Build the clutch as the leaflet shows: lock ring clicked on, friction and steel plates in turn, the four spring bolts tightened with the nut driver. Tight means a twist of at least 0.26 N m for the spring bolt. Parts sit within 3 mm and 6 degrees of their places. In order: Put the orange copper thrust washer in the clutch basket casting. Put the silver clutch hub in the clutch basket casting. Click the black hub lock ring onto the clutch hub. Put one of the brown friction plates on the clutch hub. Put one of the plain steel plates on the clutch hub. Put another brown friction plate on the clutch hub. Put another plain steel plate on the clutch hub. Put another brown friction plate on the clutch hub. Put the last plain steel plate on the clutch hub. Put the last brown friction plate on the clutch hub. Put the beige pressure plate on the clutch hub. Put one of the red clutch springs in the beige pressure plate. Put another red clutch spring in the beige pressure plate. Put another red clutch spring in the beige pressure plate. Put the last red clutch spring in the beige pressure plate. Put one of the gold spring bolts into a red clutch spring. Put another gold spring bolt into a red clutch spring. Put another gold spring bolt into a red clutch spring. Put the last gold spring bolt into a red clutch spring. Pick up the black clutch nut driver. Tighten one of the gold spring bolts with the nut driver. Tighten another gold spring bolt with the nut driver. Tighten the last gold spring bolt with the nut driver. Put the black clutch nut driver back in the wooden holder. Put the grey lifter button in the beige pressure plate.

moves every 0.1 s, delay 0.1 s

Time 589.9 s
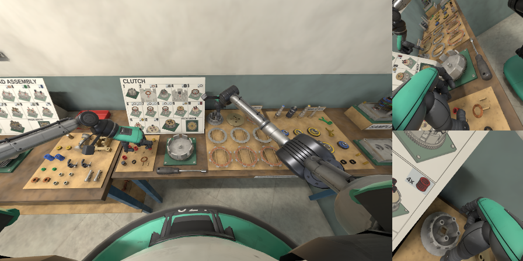C551 R529630392500600500498500600066t515492624i515602625m506543574r490540566l479539560e569577292 L437625324501600500401501483028t516483607i516423607m506457574r490460566l479461560e377551252 E497551

L497534495500513500500
L499515498
hold
hold
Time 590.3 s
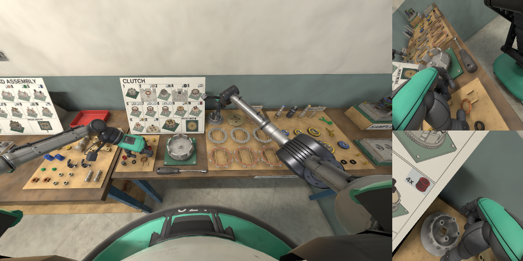C551 R529630392500600500498500600066t515492624i515602625m506543574r490540566l479539560e569577292 L436636323501600500400501498028t516483607i516423607m506457574r490460566l479461560e380557255 E497551

hold
hold
hold
L500499501
hold
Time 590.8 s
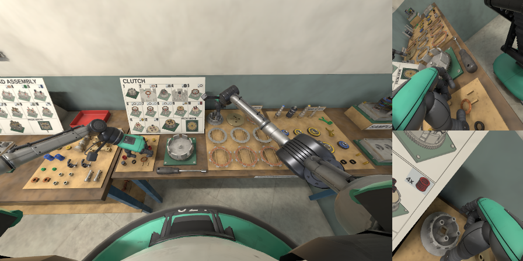C551 R529630392500600500498500600066t515492624i515602625m506543574r490540566l479539560e569577292 L436636323500600500400500498028t516483607i516423607m506457574r490460566l479461560e380557255 E497551

hold
L498508503494500501500
L497517505489500502500
L498520506488500501500
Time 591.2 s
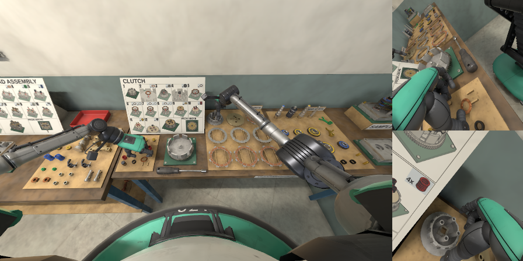C551 R529630392500600500498500600066t515492624i515602625m506543574r490540566l479539560e569577293 L436637323500600497400500498028t516483607i516423607m506457574r490460566l479461560e381558257 E497551

L499519505491500501500
L499518503495500501500
L500516500
L500509499
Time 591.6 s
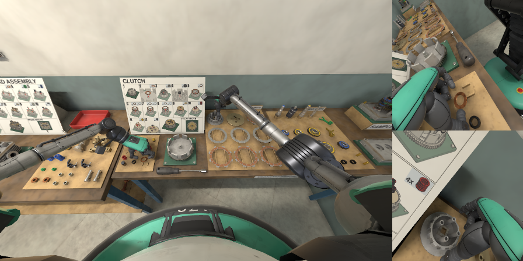C551 R529630392500600500498500600066t515492624i515602625m506543574r490540566l479539560e569577292 L435645324498599483400498498028t516483607i516423607m506457574r490460566l479461560e387564264 E497551

hold
L500500500
Lt500498500i500503500
Lt501495500i501505500
hold
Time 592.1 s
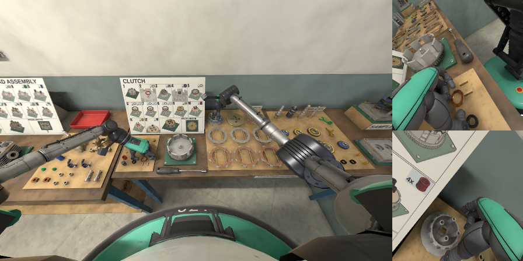C551 R529630392500600500498500600066t515492624i515602625m506543574r490540566l479539560e569577292 L435648325498599483400498498027t516482607i516424607m506457574r490460566l479461560e388565264 E497551

Lt501496500i501505500
Li500505500
Lt500498500i500505500
Li500505500
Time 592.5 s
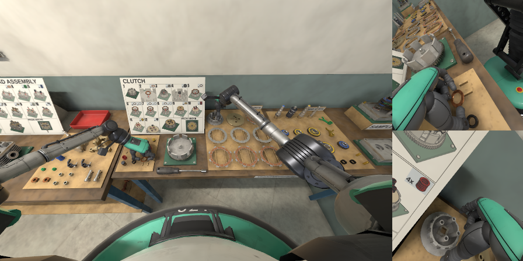C551 R529630392500600500498500600066t515492624i515602625m506543574r490540566l479539560e569577292 L435648325498599483400498498019t517478607i517430607m506457574r490460566l479461560e388565264 E497551

Lt500498500i500500501
Lt500499499i500501499m500500499r500500499l500500499
Lt500497498i500503498m500500497r500500497l500500497
Lt500498499i501504498
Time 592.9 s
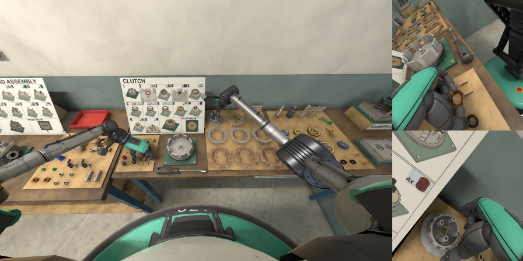C551 R529630392500600500498500600066t515492624i515602625m506543574r490540566l479539560e569577292 L435648325498599483400498498018t517477607i517432608m506457574r490460566l479461560e388565264 E497551

Lt501497499i501505499m500500497r500500497
Lm500500497r500500497l501499497
Lt500497499m500500497r500500497
Lm500500497r500500497
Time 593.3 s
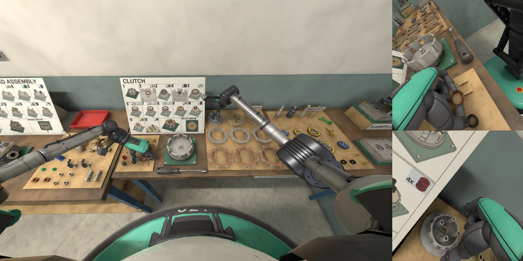C551 R529630392500600500498500600066t515492624i515602625m506543574r490540566l479539560e569577292 L435648325498599483400498498016t517476606i518433607m506457570r490460563l479461557e388565264 E497551

Lm500500497r500500497l500500498
hold
Lm500500497r500499498l500499498
hold
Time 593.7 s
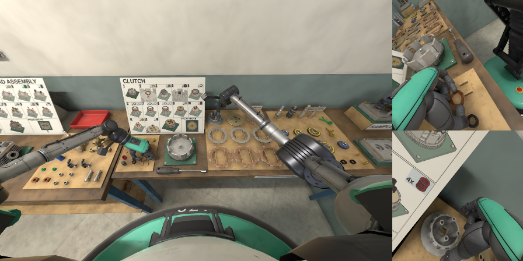C551 R529630392500600500498500600066t515492624i515602625m506543574r490540566l479539560e569577292 L435648325498599483400498498016t517476607i518433607m506457567r490460559l479460553e388565264 E497551

L500499500
L500495500m500499499r500499499
L500488500
L500475500
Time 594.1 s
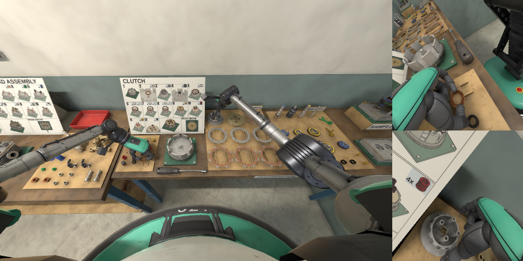C551 R529630392500600500498500600066t515492624i515602625m506543574r490540566l479539560e569577292 L435646324498599483400498498016t517475607i518433607m506456564r490459558l479459552e388565264 E497551

L501463501
L508457503501500500500e490482499
L518460506501501500500
L531474510503501499500
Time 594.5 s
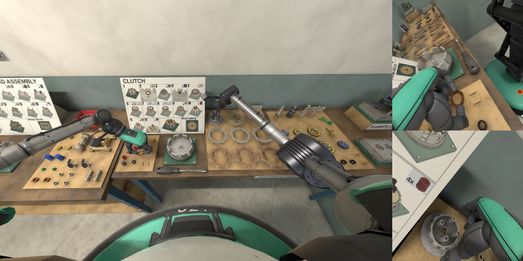C551 R529630392500600500498500600066t515492624i515602625m506543574r490540566l479539560e570577292 L439629326498599485400498498016t517475607i518433607m506456564r490459558l479459552e384558263 E497551

L541489513505500499500
L547497515506500499500
L547499515506500499500
L547499515506500499500
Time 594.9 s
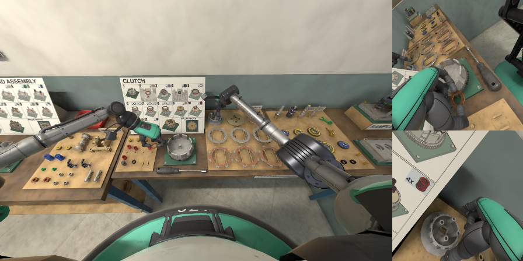C551 R529630392500600500498500600066t515492624i515602625m506543574r490540566l479539560e569577292 L455626331499600491400499499016t517475607i518433607m506456564r490459558l479459552e387560268 E497551

L547500514506500500500e520506520
L546505512505500500500e522507520
L543510509504499499500e523509517
L527508504
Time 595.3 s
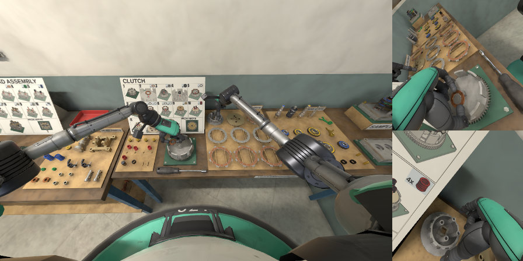C551 R529630392500600500498500600066t515492624i515602625m506543574r490540566l479539560e569577292 L474628337499600498400499499016t517475607i518433607m506456564r490459558l479459552e397563277 E497551

L509503501
L500501500501500500500
L499500499
hold
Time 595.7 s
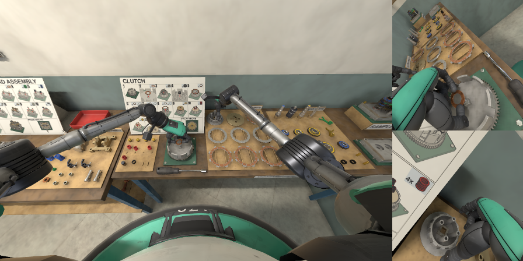C551 R529630392500600500498500600066t515492624i515602625m506543574r490540566l479539560e569577292 L479629338499600500400499498016t517475607i518433607m506456564r490459558l479459552e401565279 E497551

L499500500501500501500
L500502500503500505500
L501505499505500510500
L502507499507500512500
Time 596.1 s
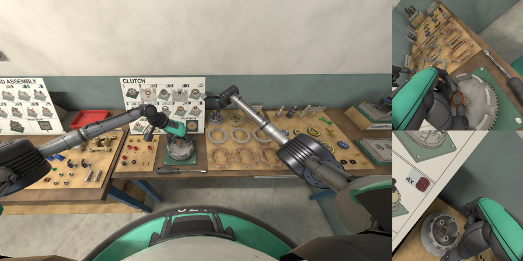C551 R529630392500600500498500600066t515492624i515602625m506543574r490540566l479539560e569577292 L479630338495600503400495498016t517475607i518433607m506456564r490459558l479459552e400565279 E497551

L501508499507500511500
L500513499504500507500
L500517499
L500514500
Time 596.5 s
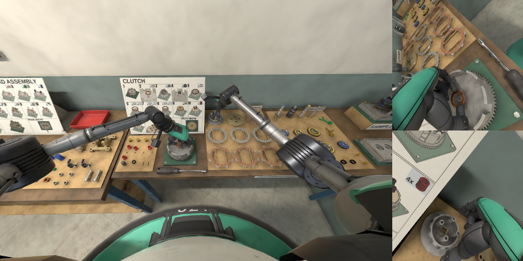C551 R529630392500600500498500600066t515492624i515602625m506543574r490540566l479539560e569577292 L478635338481598510402482497016t517475607i518433607m506456564r490459558l479459552e402564281 E497551

L500508500
L500503499
L500502497i500503499r499499500
L500502497i500504499
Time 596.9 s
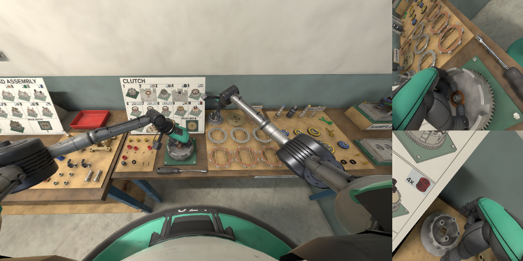C551 R529630392500600500498500600066t515492624i515602625m506543574r490540566l479539560e570577292 L479638338482598510402482497016t517475607i517433607m506456564r490459558l479459552e403566281 E497551

L501503497
L501504498500501501500
L501506498i501504499
L501507498
